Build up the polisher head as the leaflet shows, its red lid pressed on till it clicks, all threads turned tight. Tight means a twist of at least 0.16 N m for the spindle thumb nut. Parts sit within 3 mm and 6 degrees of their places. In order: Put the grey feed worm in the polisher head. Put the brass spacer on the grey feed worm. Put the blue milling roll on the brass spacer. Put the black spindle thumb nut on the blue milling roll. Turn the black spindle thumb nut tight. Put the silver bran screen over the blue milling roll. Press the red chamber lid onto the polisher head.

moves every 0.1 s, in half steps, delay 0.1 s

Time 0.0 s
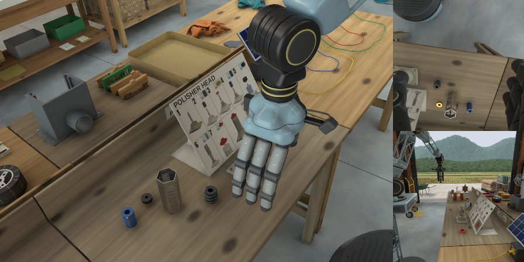C540 R525630373500600500441500419152t500408676i530590678m500590678r470590678e620514421

hold
R501500503
B500500501
R501500503 B500500503
R499500502 B500500504
R499500504500502500500 B500500505
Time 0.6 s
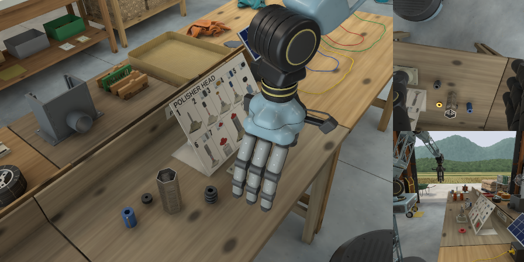C540 R525630373500600500442500419152t500408676i530590678m500590678r470590678e620514421

R499500509 B500500506
R497498512500502500500 B500500507
R497498512500502500500 B500500508
R497500515500502500500 B500500510
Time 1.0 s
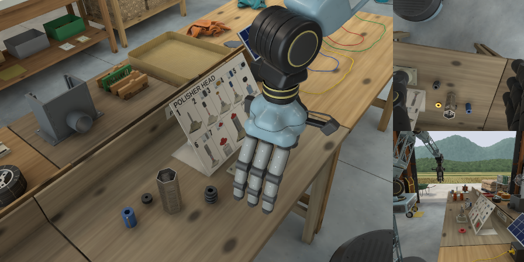C540 R526630372500600500442500418152t500408676i530590678m500590678r470590678e620514420

R496500517500504500500 B500500511
R496500521500504500500 B500500511
R495500523500504500500 B500500512
R494500524500504500500 B500500514
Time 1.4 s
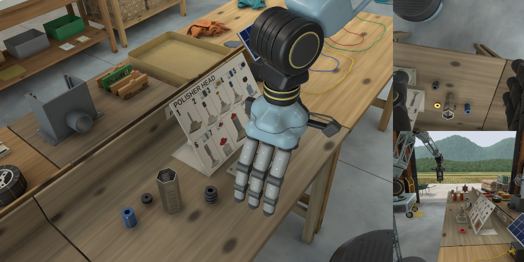C540 R526630371500600500443500418152t500408676i530590678m500590678r470590678e620513419

R494498524500506500500 B500500515
R493500529500506500500 B500500516
R493500533500506500500 B500500516
R492500535500506500500 B500500517
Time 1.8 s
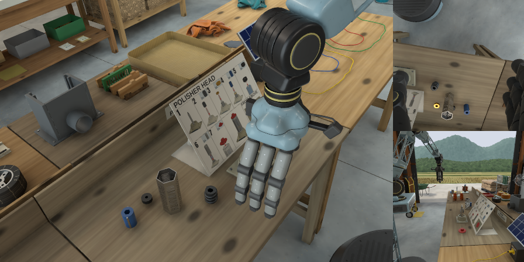C540 R526630370500600500443500418152t500408676i530590678m500590678r470590678e620513418

R492498535502506501500 B500500518
R490500537502506501500 B500500519
R492500538500506500500 B500500520
R490500541500508500500 B500500521
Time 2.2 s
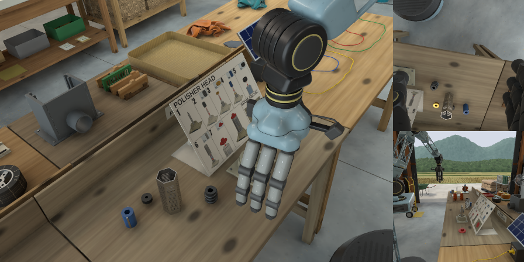C540 R526630369500600500444500417152t500408676i530590678m500590678r470590678e621513416

R489500543500508500500 B500500521
R489500543500508500500 B500500521
R489500546500508500500 B500500522
R488498547500510500500 B500500523
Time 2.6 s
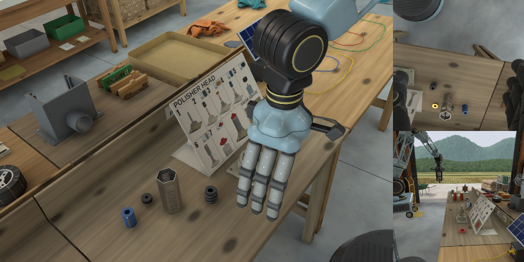C540 R527630368500600500444500417152t500408676i530590678m500590678r470590678e621512414

R488498547500510500500 B500500523
R488500547500508500500 B500500524
R489500550500508500500 B500500524
R488500552502510501500 B500500524
